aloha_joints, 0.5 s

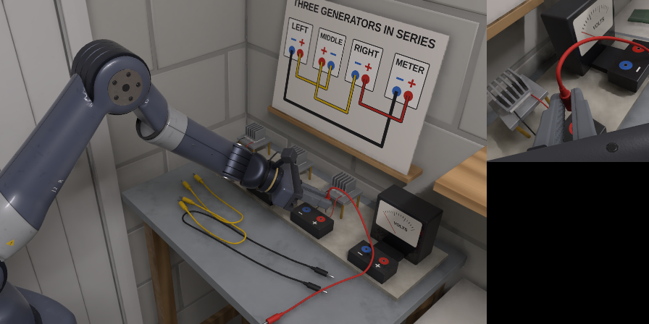R joints 34 56 77 -104 34 -53, 550 -472 98, 28 -84 -46, -95 -32 0, 11. Torso joints 526. Camera -298 -570 760, 79 26 -56, 32 -95 0
[0.588, 0.974, 1.341, -1.824, 0.595, -0.925, 0.10, 0.526]

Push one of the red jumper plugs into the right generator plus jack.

[0.588, 0.969, 1.344, -1.821, 0.595, -0.927, 0.00, 0.526]
